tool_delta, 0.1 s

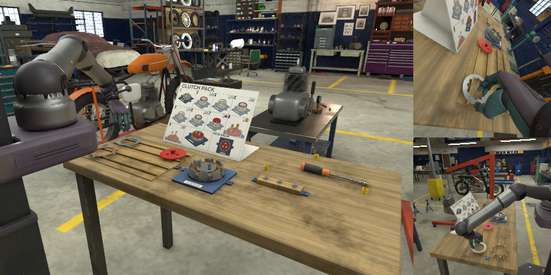R -396 425 1299, -3 100 -3, 69 0 -72, 25, tips 15 27 124, 24 67 125, 6 67 125, -10 41 66, -21 39 60. Base. Camera 489, 0 34 94, 100 0 0

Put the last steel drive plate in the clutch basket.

R500500511500500499501t500500500i500500500m500500500r499500500l500500500 B500500500
